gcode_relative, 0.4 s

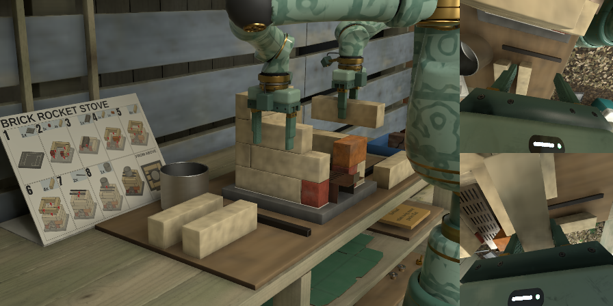R 398 -162 213, 0 0 -100, 0 -100 0, 49. L 389 212 209, 0 -1 -100, -100 0 0, 76. Base. Camera -297 1232 528, 60 -75 -27, -78 -62 0

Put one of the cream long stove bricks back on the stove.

T1 G91 G1 X5.3 Y49.7 Z4.2 A0.0 B0.0 C0.0 S38.7
T2 G91 G1 X15.9 Y69.6 Z-63.2
